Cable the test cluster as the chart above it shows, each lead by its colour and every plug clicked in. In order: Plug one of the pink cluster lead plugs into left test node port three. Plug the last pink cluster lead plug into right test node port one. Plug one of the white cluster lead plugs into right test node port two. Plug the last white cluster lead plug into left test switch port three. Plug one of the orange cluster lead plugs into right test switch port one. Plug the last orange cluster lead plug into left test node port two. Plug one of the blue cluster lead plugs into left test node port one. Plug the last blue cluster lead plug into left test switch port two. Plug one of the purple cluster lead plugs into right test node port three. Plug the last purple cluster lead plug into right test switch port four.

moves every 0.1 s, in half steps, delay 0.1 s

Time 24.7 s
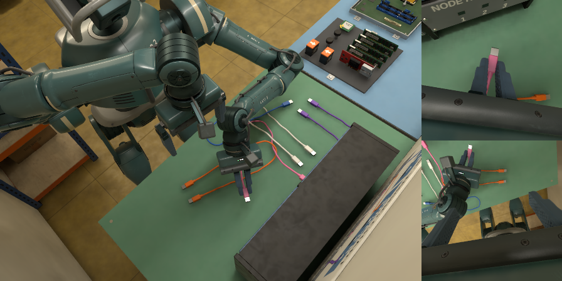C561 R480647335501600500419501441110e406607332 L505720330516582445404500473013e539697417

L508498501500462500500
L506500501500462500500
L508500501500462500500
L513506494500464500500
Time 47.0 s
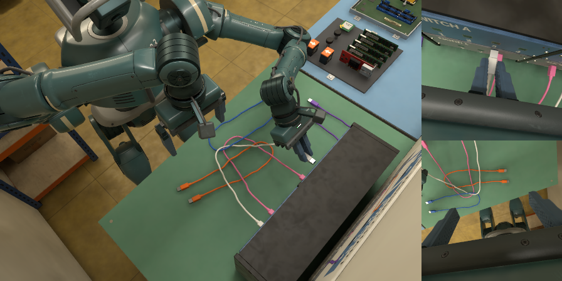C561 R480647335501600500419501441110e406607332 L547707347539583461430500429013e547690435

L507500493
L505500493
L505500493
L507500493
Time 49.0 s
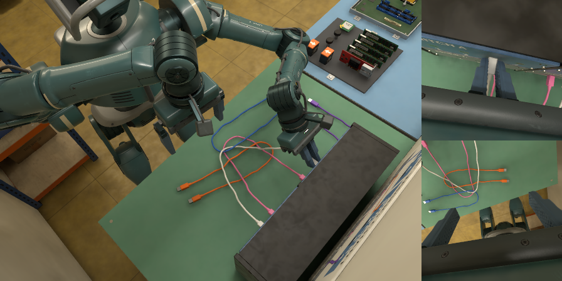C561 R479647336501600500419501441110e406607332 L551707344540582460429500429013e546690433

L507500493496500499500
L504500498498500500500
L498500502500500500500
hold
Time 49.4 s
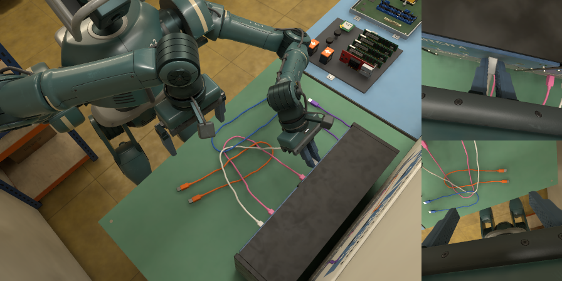C561 R480647335501600500419501441110e406607332 L551707344540582460430500429013e546690433

L498500502
hold
hold
R483512490498496498500 L498500502500500502521
R463526480493494495500
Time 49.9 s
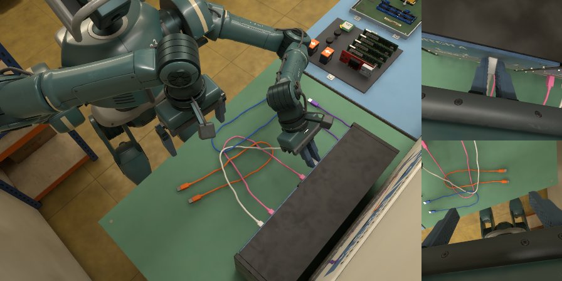C561 R480647335501600500420501440110e406607332 L551707344540582460430500429013e546690433

R443540467489490491500 L498498502
R431548460489488489500 L496496502
R424552455489486489500e401516466 L487480512
R424552455487486490500e400522472 L472462522502502500500
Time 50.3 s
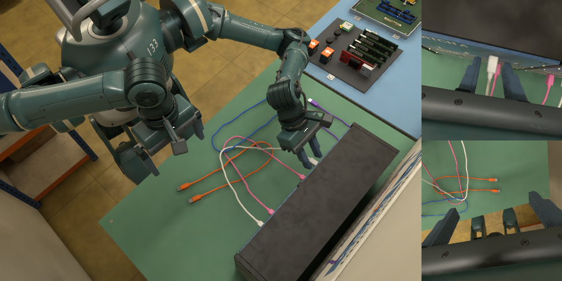C561 R465658326509599492425501433110e386609323 L550705345540582460430499429034e547690434

R424554457487486490500e400530472 L455450526502512500500
R424554457489486489500e400540474 L442452521502524502500
R424554457488486487500e399550478 L440466507504532501500
R426554457488486487500e397560483 L447484495504536503500
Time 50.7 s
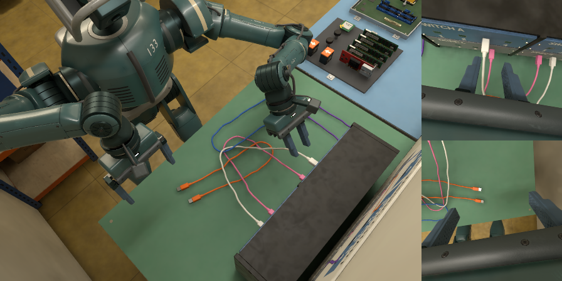C561 R451668318517597485432501427110e370615319 L540696349534583456422500438034e547687434

R426552457488486487500e396570489 L450494488504538503500
R426552457488486487500e397582497 L450496488504538503500
R424552457490486487500 L450494488504538501500
R424554457490486487500e401620510 L452492490506538501500
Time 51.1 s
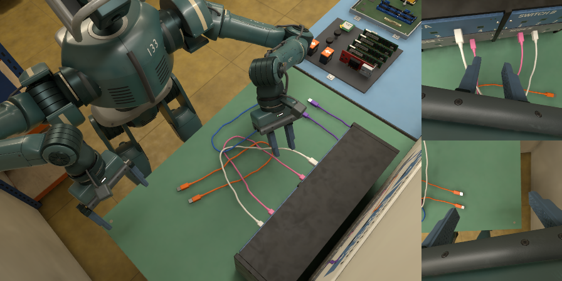C561 R435680309529593479440500420110e347630316 L529695347520585452408500462034e547686432

R424554457490486487500 L452494490506538501500
R426552459490486487500 L450496490504538501500
R433546464493488489500 L450500490504538501500
R444540469493490491500 L452502490506540501500
